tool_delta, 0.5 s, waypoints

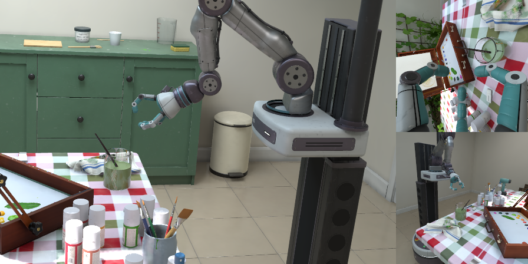R -123 531 1683, -83 56 0, 54 80 -26, 43, tips 0 -28 111, 24 14 111, -24 14 111. Camera 1483, 3 31 95, 100 -8 0

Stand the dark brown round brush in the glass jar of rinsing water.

done
